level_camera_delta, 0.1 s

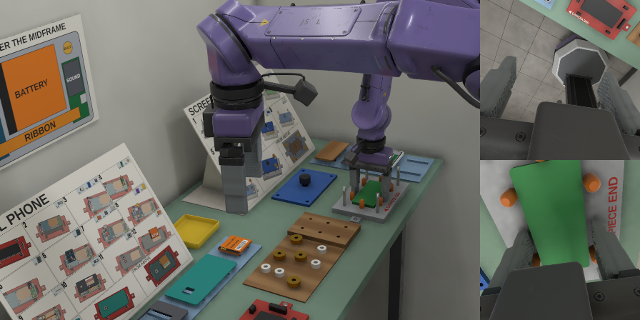R 267 775 1395, 0 100 0, 86 0 -51, 68. L -24 408 778, 0 100 0, 21 0 98, 94. Base. Camera 803, -3 43 90, 100 7 0

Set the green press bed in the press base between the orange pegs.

R500500500500500500505
